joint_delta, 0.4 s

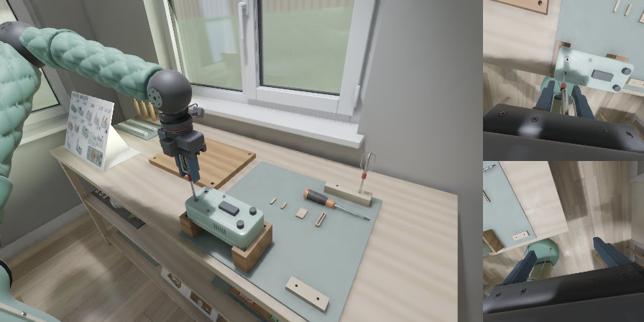R joints -3 118 22 115 -57 93 -148, 564 -478 317, 0 0 -100, 0 -100 0, 110. L joints 135 42 -113 131 121 -78 84, 514 104 214, 0 1 -100, 9 -100 -1, 34. Torso joints 452. Base. Camera 263 -335 553, 60 59 -54, 67 -74 -7

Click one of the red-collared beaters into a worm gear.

R500500500500500500500500 L492500496505489507505466 B500500500
